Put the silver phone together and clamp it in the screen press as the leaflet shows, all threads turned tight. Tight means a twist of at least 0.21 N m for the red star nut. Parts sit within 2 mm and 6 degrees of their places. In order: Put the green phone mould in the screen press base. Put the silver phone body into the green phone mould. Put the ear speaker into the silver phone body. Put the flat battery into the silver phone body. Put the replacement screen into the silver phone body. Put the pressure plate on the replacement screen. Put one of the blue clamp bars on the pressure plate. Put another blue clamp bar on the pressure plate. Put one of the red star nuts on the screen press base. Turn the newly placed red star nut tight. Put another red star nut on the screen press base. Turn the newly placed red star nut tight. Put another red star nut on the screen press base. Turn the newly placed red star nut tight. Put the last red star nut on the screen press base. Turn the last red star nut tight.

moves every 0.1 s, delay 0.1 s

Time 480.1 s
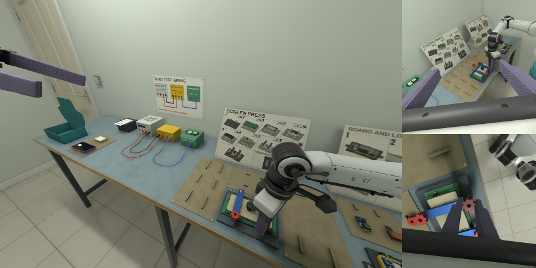C529 R552615308500600500415500448026e623550283 L441511321589538523526497404128e376538252

R501500500500554500500
R501500501500554500500
R501500501500555500500
R501500501500555500500
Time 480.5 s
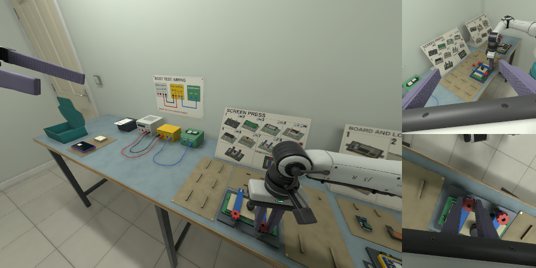C529 R552614308500600500404500528026e623549283 L441510321589538523526497404128e377538253

R501500501500554500500
R501500500500554500500
R502500500500555500500e500499499
R502500500500555500500
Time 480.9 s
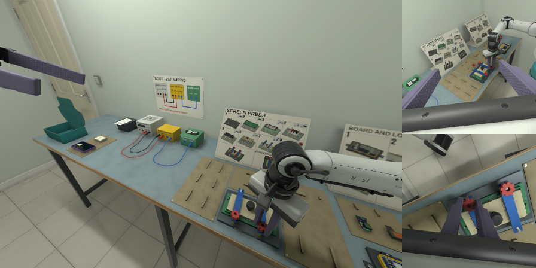C529 R552614308500600500456500590026e623550283 L441510321589538523526497404128e377538253

R502500500500554500500
R502499500500554500500
R502499500500555500500e499500500
R502499499500555500500
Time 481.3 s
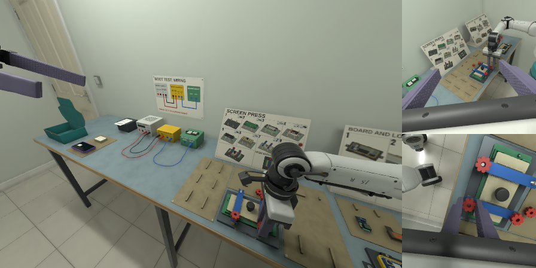C529 R552615308500600500538500593026e623551283 L441511321589538523526497404128e377538252

R502499499500554500500
R502499499499554500500e500497500
R501499499499555500500
R501499499500555500500
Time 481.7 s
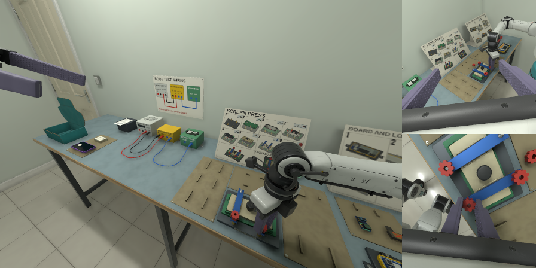C529 R552615309500600500594500534026e623550283 L441511321589538523526497404128e377538252

R501499499500554500500
R501499499499554500500
R501499499500554500500
R501499499500554500500
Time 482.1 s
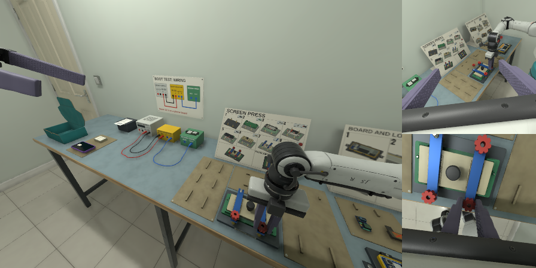C529 R552615309500600500588500453026e623551283 L441510321589538523526497404128e377538252

R500499499500555500500e500499500
R500499499500555500500
R500499499500551500510
R500499499500535500505
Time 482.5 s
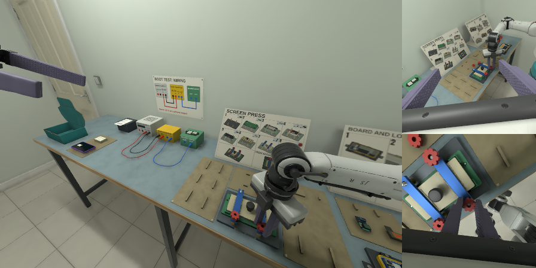C529 R553615308500600500524500403026e623552283 L441511321589538523526497404128e376538252

R500499499500518500508
R500499500500507500500
R500500501500498500500
R500500500500479500500
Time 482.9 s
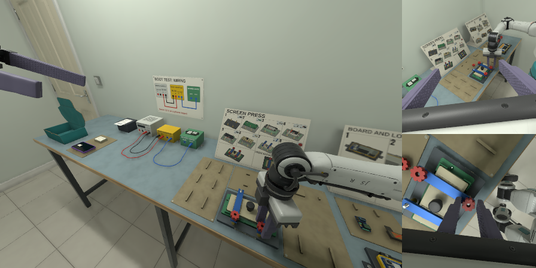C529 R553615308500600500499500400034e623553283 L441511321589538523526497404128e376538252

R500500500500459500500
R500500500500450500500e499496501
R500500500500449500500
R500500500500449500500
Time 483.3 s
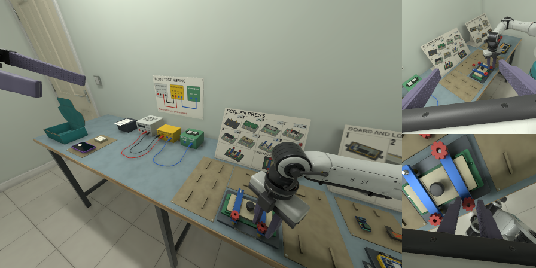C529 R553615308500600500557500418034e623552283 L441511321589538523526497404128e376538252

R500500500500449500500
R500500500500450500500
R500500500500450500500
R500500500500449500500e501495500
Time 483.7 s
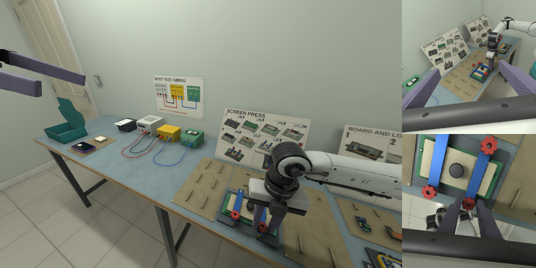C529 R553615308500600500598500482034e623552283 L441511321589538523526497404128e377538253

R500500500500449500500
R500500500500449500500
R500500500500449500500
R500500500500450500500
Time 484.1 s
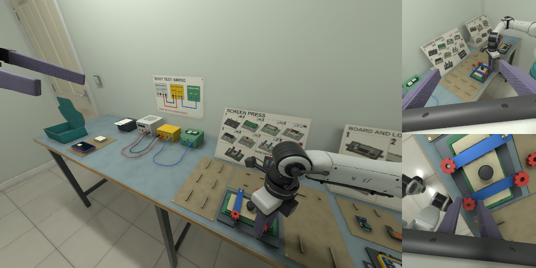C529 R553614308500600500582500557034e623550283 L441510321589538523526497404128e377538253

R500500500499450500500
R500500500499449500500
R500500500500449500500
R500500500500449500500e502497499
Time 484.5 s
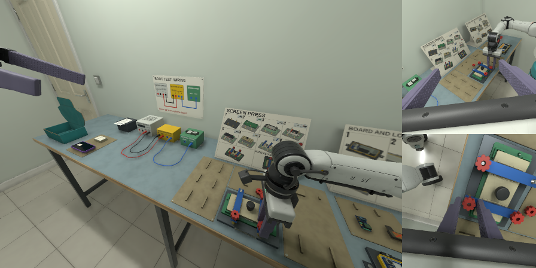C529 R553614308500600500519500598034e623550283 L441510321589538523526497404128e377538253

R500500500500449500500
R500500500500450500500
R500500500500453500495
R500500500500469500500
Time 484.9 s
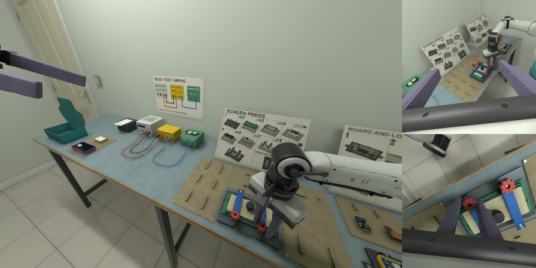C529 R553615308500600500445500583034e623551283 L441511321589538523526497404128e376538252

R500500500500486500500
hold
R500500500500499500495
hold
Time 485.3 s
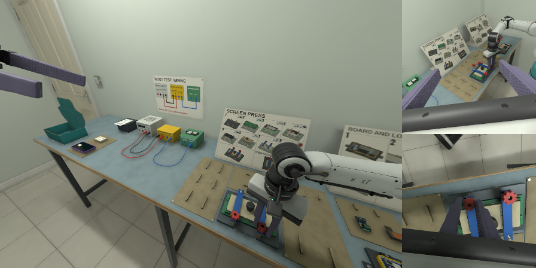C529 R552615309500600500428500570027e623551283 L441511321589538523526497404128e376538252

R501500499500500500495
hold
R500500499500501500495
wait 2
R501500499500520500500
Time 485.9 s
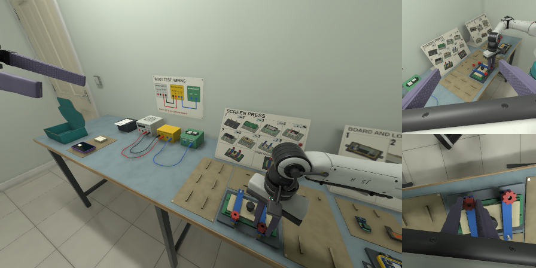C529 R552615309500600500428500570027e623551283 L441511321589538523526497404128e376538252

R501500499500541500500e500498500
R501500499500548500500
R500500499500549500500
R500500499500549500500
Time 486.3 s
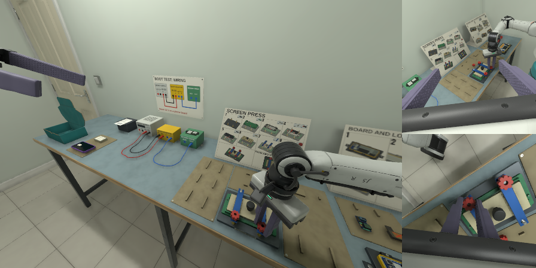C529 R553615308500600500469500595027e623550283 L441511321589538523526497404128e377538252

R500500500500548500500
R500500500500548500500e500499500
R500500500500548500500
R501500500500548500500
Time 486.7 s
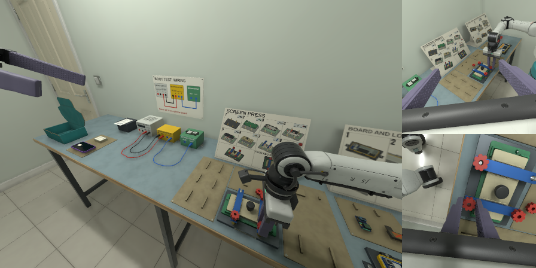C529 R552615308500600500542500591027e623551283 L441511321589538523526497404128e376538252

R501500500500548500500
R501499500500548500500
R501499500500548500500e502498499
R501499500500548500500
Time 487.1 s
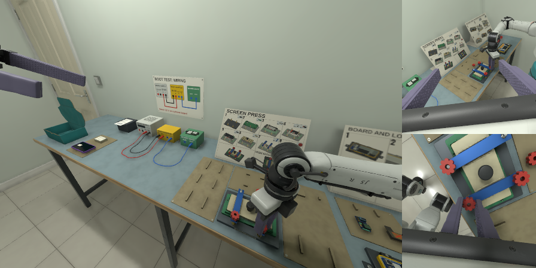C529 R552615308500600500592500539027e623552283 L441511321589538523526497404128e377538252

R501499500500548500500
R501499500500548500500
R501499500500547500500
R501499500500544500500
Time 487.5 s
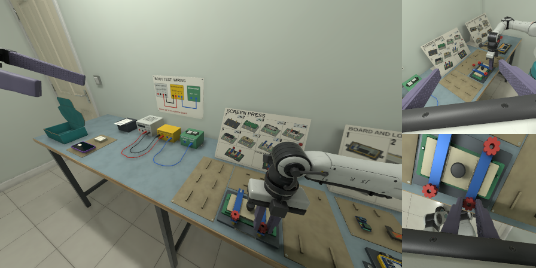C529 R552615308500600500594500466027e623551283 L441511321589538523526497404128e377538252

R501499500500541499500e500497501
R501499500500539499500
R501499500500537500500
R501499500500524500500
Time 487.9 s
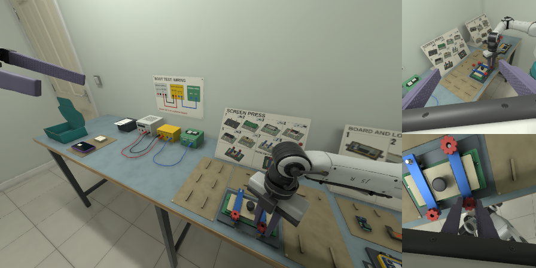C529 R552615308500600500556500417027e623551283 L441510321589538523526497404128e377538253

hold
hold
hold
R501499500500501499513
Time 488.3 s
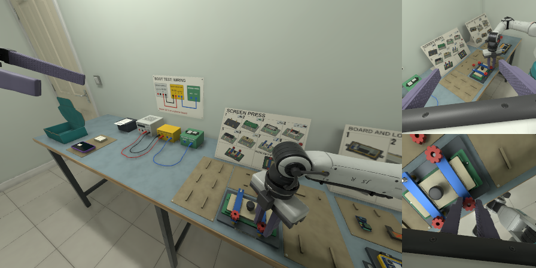C529 R552615308500600500538500408027e623551283 L441510321589538523526497404128e377538253

hold
hold
hold
hold
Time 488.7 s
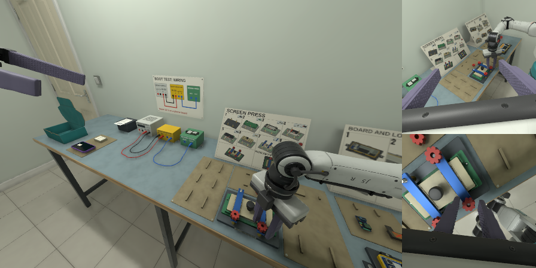C529 R553614309500600500538500407040e623551283 L441510321589538523526497404128e377538253

hold
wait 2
R500489499
R500476499
R500469500
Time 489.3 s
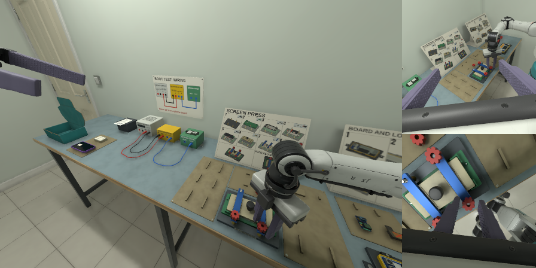C529 R553613308500600500538500407040e623551283 L441510321589538523526497404128e377538253

R499469500
R500478500
R500488500
R500495500
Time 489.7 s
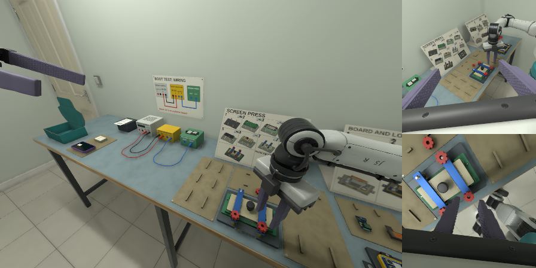C529 R553600308500600500538500407040e622546284 L441510321589538523526497404128e377538253

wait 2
R500500500
R500500501
R500500501500498501500
R500500502500495501500
